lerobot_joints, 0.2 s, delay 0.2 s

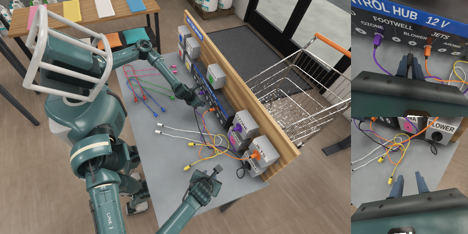R joints 113 94 -124 120 -85 43 -18, 426 -335 998, 50 41 -77, 64 -77 0, 32. L joints 86 25 -110 91 -138 60 87, 595 93 919, 64 0 -77, 0 -100 0, 14. Torso joints 441. Base. Camera 188 -544 1824, 20 54 -82, 94 -34 1
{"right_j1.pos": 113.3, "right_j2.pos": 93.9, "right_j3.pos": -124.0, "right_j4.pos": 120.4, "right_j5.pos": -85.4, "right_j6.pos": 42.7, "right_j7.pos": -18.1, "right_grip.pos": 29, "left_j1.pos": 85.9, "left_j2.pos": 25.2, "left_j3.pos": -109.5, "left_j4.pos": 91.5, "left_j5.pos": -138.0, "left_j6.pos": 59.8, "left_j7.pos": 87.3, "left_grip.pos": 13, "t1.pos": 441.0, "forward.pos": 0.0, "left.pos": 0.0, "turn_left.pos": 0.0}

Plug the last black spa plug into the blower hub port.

{"right_j1.pos": 113.4, "right_j2.pos": 93.9, "right_j3.pos": -123.9, "right_j4.pos": 120.4, "right_j5.pos": -85.3, "right_j6.pos": 42.8, "right_j7.pos": -18.1, "right_grip.pos": 29, "left_j1.pos": 84.5, "left_j2.pos": 23.7, "left_j3.pos": -109.4, "left_j4.pos": 86.7, "left_j5.pos": -137.9, "left_j6.pos": 57.2, "left_j7.pos": 85.5, "left_grip.pos": 0, "t1.pos": 441.0, "forward.pos": 0.0, "left.pos": -0.2, "turn_left.pos": 0.0}
